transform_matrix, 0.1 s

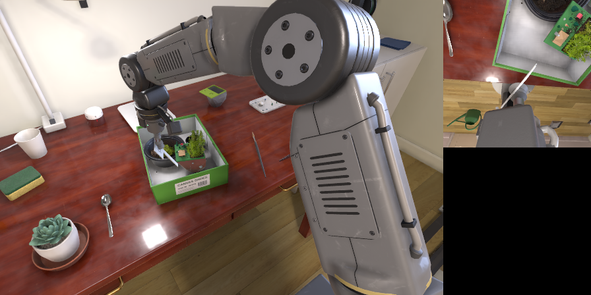R 589 46 173, 0 0 -100, 34 -94 0, 40. Base. Camera 105 187 582, 63 -42 -65, -55 -83 1
matrix: 0.939 0.345 0.000 0.589 0.345 -0.939 0.003 0.046 0.001 -0.003 -1.000 0.173; gripper: 0.040
base: 0.000 0.000 0.000

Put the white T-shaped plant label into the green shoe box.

stay
